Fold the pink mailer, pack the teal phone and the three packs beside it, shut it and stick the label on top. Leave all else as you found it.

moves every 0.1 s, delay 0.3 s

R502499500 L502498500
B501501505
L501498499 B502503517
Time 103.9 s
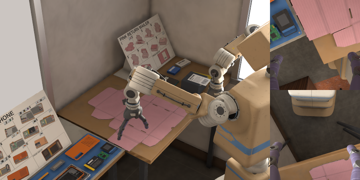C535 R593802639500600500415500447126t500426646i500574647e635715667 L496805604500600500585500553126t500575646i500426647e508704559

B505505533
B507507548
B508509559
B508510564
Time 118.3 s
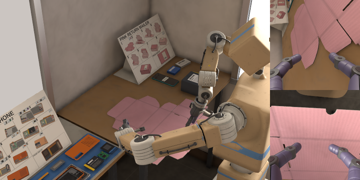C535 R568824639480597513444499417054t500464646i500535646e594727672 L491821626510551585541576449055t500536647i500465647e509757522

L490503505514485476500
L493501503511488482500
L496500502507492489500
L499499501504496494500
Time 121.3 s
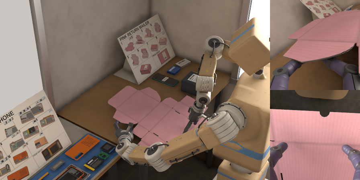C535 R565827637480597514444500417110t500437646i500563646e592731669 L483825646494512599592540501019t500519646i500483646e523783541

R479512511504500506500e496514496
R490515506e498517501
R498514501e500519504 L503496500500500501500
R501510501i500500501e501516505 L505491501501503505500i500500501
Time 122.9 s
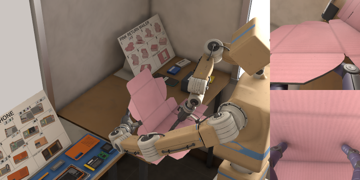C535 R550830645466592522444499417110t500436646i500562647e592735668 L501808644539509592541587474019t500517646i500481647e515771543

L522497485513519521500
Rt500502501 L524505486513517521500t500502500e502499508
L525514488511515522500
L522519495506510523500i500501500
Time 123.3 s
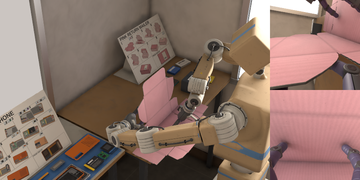C535 R550830645466592522444499417110t500437646i500563647e592735668 L511805638561515578502598480020t500518646i500481647e513764546

Ri500503499 L517522502501504523500
L512519505498501522500t500503501
L510515506497501520500t500503501e493470504
Rt500502501 L510510506496502519500e495472505
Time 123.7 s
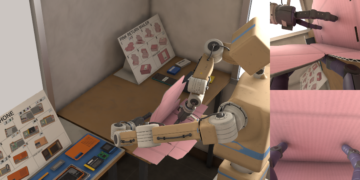C535 R550830645466592522444499417110t500436646i500563647e592735668 L520813634568528568466594495019t500517645i500482647e512761548

L511506504496504519500t500500501e497473507
L512503504496506520500t500499500e499474509
Ri500500501 L512502504497507519500e501478510
L513503504497508518500t500499499e503480512
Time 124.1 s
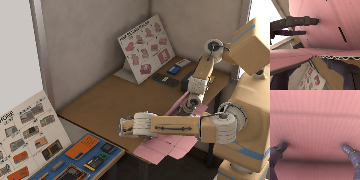C535 R550830645466592522444499417110t500436646i500563646e592735668 L524819637558549565439579494022t500520646i500481647e509749549

Ri500499501 L513505503497509517500i500503500e504485514
Rt500503501 L513505502497509515500e504490511
L512504501497507512500i500499501e503495509
Rt500503501i500498501 L510504499498504507500
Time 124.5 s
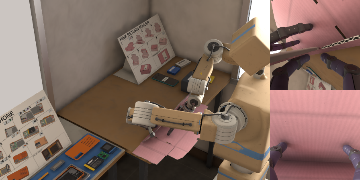C535 R550830645467592522444500417112t500436646i500565646e592735668 L528820638548566557419559500019t500519646i500483646e509738552

Li500494502
Rt500504501i500498501 L507504499i500492502
Ri500497501 Li500491502
Li500489503
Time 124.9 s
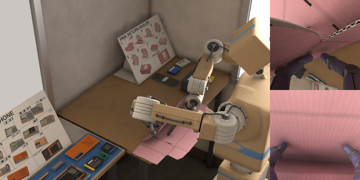C535 R550830645467592522444500417112t500436646i500565646e592735668 L530821638543574552412548506014t500519646i500488645e510734555

Li500488503
Ri500496502 Li500487503
Li500486503
Rt500505501i500495502 L506503499500499499500i500485503
L500501497500496492500e497516490
Ri500495502 L492497495502491483500i500485503
L482491491504486474500i500486503
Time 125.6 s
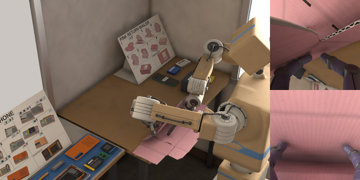C535 R550830645467592522444500417112t500435646i500564646e592735668 L529821638544574552412548505015t500519646i500487645e510734556

Ri500494502 L474486487505483467500
Rt500505502 L471481482506482463500i500495501
Ri500493502 L470478477506482463500i500500501
L463478472505478467500i500503500
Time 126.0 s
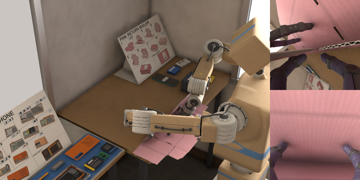C535 R550830645467592522444500417112t500436646i500565646e592735668 L524819635554557562431572495028t500519646i500474648e508744548

L460480467504474473500i500506499
Rt500506501i500493502 L477487457508478490500i500507498
L501494448513485508500i500507498
Rt500507501 L523500446517493521500i500506498
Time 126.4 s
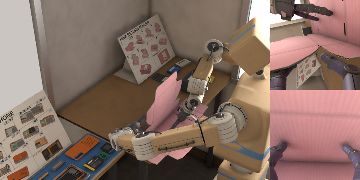C535 R550830645467592522444500417112t500435646i500564646e592735668 L509809625552523582477596487029t500519646i500473649e509759531

Ri500492502 L538506449518498530500i500504499
L545512454518499533500
L549516458518499534500
R500507502497500494500t500507501 L552521466518496533500e517512484
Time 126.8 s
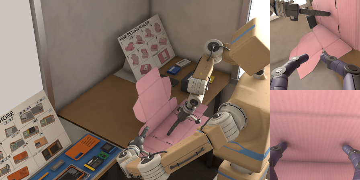C535 R550830645467592522444500417112t500435646i500564646e592735668 L512808603534512593462592502022t500519646i500480647e515761503

R499507503494500490500i500491503 L555526473518493532500e517525495
R498507503493500488500t500508501 L557529477517492532500
R498507503492501488500 L556530482517491531500
R498507503493501489500i500490503 L550534501516491526500
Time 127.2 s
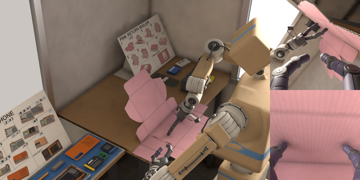C535 R549830645472594519444500417112t500436646i500564646e592734669 L534816586525502597421558519020t500519646i500482646e524762489

R499508502495500491500t500507502 L543538523514491520500
R500508502497500495500i500490502 L537539540511491514500
Ri500490502 L530536549509492510500
Ri500490502 L517524557506494506500
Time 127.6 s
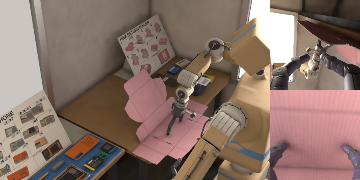C535 R548830645488599508444499417111t500437646i500564647e593735671 L556831583515487598403516517020t500519646i500482646e536783493

L506509560502496502500
R501508501 L502490549498497498500
L504477531494498494500
Ri500489502 L505474513487499486500
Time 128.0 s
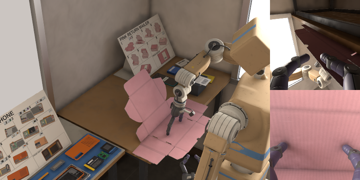C535 R548830645490599506444500417111t500436646i500564647e592735670 L567843605507475597400501508020t500519646i500482646e562806514

L505474503482500479500
L504475501481500477500
Rt500508502 L502477504482499477500
L499477507482497476500t500499500i500497501
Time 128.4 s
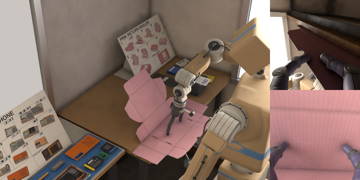C535 R548830645490599506444500417111t500436646i500563647e592735670 L568834617501487599402518504019t500519646i500483646e551803518

L497477509482496477500i500495502
Rt500509502 L492477510480497479500t500498500
L487477512478498482500i500495502
L483480511479498487500t500497500i500498501
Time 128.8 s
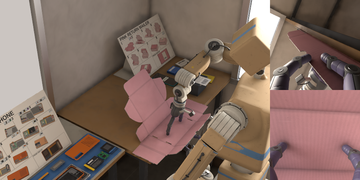C535 R548830645490599506444500417111t500436646i500563646e592735670 L568827619498517599415551490018t500520646i500485645e539794510

R503508501500500499500 L481483510481498490500t500496499i500500499
L478488509482500494500t500497499i500501499
L468494505480503501500
L460500500478504506500i500501500
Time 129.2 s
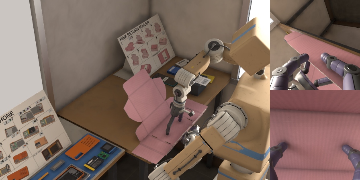C535 R548830646490599507444500417111t500436646i500563646e592735670 L563820622503547588430564468022t500519647i500480647e526784515

L464505498481503506500t500503501e481447532
L473507499486501504500t500506502e492468523
Ri500488503 L485505500491500502500t500508503
L495502500t500509503
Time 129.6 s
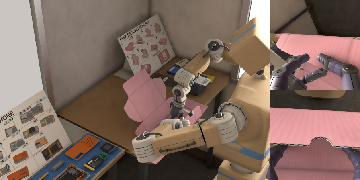C535 R548830646491599506444500417111t500437646i500564646e592735669 L550818623506570571427552455014t500512644i500482647e509760530

Lt500510503
Rt500508501 Lt500510503
Lt500510503
Lt500510503
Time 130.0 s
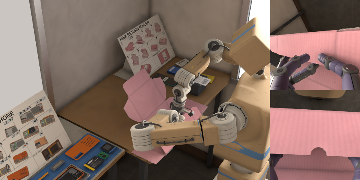C535 R548830646491599506444500417111t500437646i500564646e592735669 L545820622505577564426545451015t500514645i500482647e507751535

Ri500487503 Lt500510503
Lt500510503
Lt500510503
L507498497505499498500t500510503
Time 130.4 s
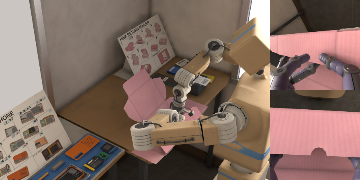C535 R548830646490599506444500417111t500437646i500564646e592735670 L545820622504577564426545451018t500516645i500482647e507751536

L520493490513497496500t500510503
Ri500486503 L523494477519496495500
L516500462521496496500
L503503454519495497500t500501500
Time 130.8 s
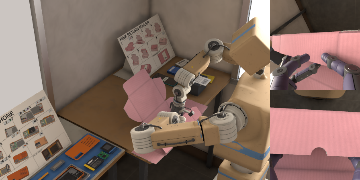C535 R548830646490599506444500417111t500437646i500564647e592735669 L547819621505573568427549453023t500522647i500482647e507752533

L490503457513491491500t500495498
L484503465506487483500t500493498
L483503481498485474500t500494498
Ri500486502 L483501493493483468500t500496499
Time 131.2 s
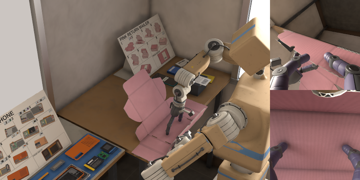C535 R548830646490599506444499417110t500437646i500563647e592735670 L552818605504553585434565463027t500526648i500482647e519768502

Rt500507502 L482500498490483466500
L484500499490484467500
L483500499490483466500e491484505
Rt500508502 L483499499490483466500
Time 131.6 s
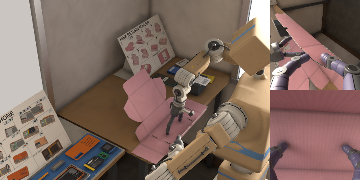C535 R548830646490599506444500417110t500437646i500563647e592735670 L544819598506554584476582448020t500519646i500482647e522760490

L483499499489483465500
L484499499489483465500
L484499499490483467500
L483500499490483466500
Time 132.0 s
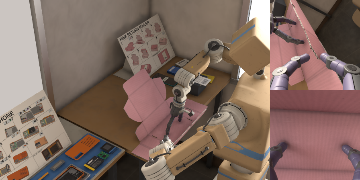C535 R548830646490599506444500417110t500436646i500563646e592735670 L536820597516561578532571438020t500519646i500482647e519753492

L483500499490483466500
Ri500486503 L482501501490486469500
Rt500509502 L474507509491498476500
L467510517494510484500e478504556
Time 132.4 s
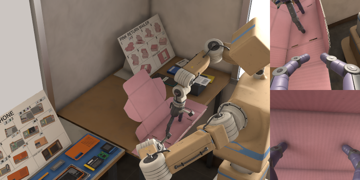C535 R548830646490599506444500417110t500436646i500563646e592735670 L529820596529561574576533443020t500519646i500482647e517752494

Ri500486503 L471508519497514492500
L480505514499512499500
L491501507499507501500
hold
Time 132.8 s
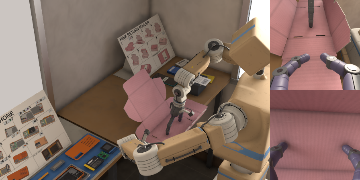C535 R548830646491599506444500417110t500436646i500563646e592735670 L517823600549557566580500440020t500518646i500482647e511753508

hold
hold
hold
hold
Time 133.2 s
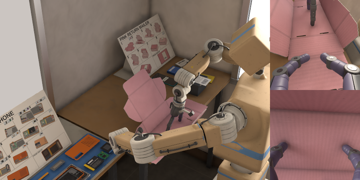C535 R548830646490599506444500417110t500437646i500563646e592735670 L513824603555557560574500433020t500518646i500482647e508753521

Rt500508501 L501500500
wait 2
Ri500485503
Lt500506502i500494502
L501499500t500529504i500471504
Lt500558497i500441497
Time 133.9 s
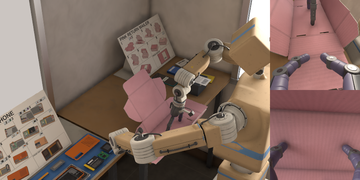C535 R548830646490599506444500417110t500437646i500563647e592735670 L513825603555558560574500433020t500518646i500482647e508753521

Lt500566486i500428484
Lt500555478i500440478
Rt500508502 Lt500532480
Lt500514489i500484489
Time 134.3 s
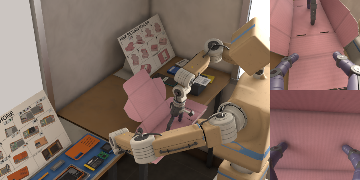C535 R548830646490599506444500417110t500436646i500563647e592735670 L513825603555558560574500433095t500558649i500446650e508753521

Lt500506495
Lt500504495i500498498
Lt500502497
L501499502500501500500
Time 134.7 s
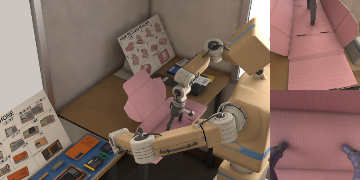C535 R548830646490599506444500417110t500436646i500563647e592735670 L513825603555558560574500433126t500597631i500399630e508753521

L501503512500508500500
L503506521500514500500
L515505517500511500500
L527502507500502500500
